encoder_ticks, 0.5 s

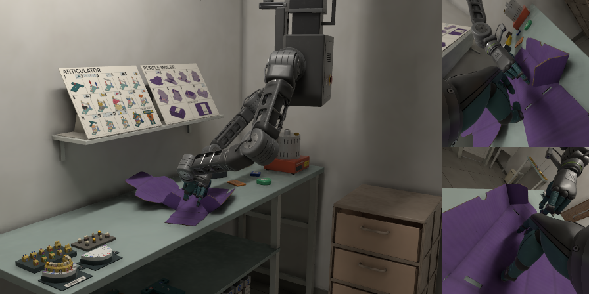R joints 50 17 -101 71 81 -24 -51, 430 50 14, 18 2 -98, -9 100 0, 68, tips 14 -10 122, 15 103 124, 6 44 74, -10 40 66. L joints 2 40 -31 93 -97 43 87, 439 186 65, 35 -13 -93, -5 99 -16, 12, tips 17 -28 106, 17 -66 108, 7 -43 74, -10 -41 65. Torso joints 588. Base. Camera -300 1972 671, 31 -93 -20, -95 -32 0
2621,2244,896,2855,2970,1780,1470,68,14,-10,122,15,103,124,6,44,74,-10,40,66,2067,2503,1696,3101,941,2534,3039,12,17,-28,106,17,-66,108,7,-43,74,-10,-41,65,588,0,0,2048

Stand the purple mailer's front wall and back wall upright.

2614,2240,889,2840,2962,1782,1478,53,19,-8,122,17,92,127,7,44,75,-10,40,67,2085,2508,1764,3034,1171,2687,3071,12,17,-28,107,17,-66,108,7,-44,74,-10,-41,65,588,0,0,2048
